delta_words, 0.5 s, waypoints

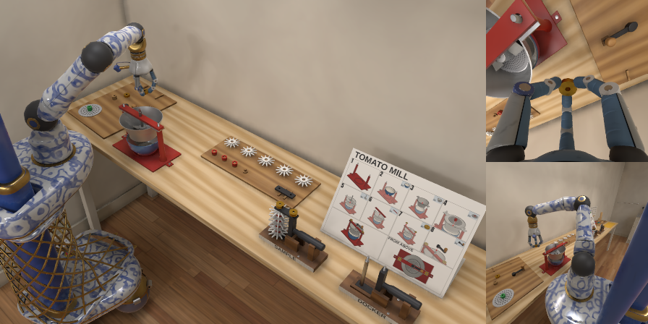R -408 993 1691, 1 100 0, 26 -1 97, 23, tips 0 -18 146, 17 10 146, -17 10 146. Base. Camera 1987, 0 63 78, 100 0 0

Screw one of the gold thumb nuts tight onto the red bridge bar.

R right 67 up 43 near 171 tipnear 1 ccw 17 close 15t500514493i481489489m519491491 B500500500
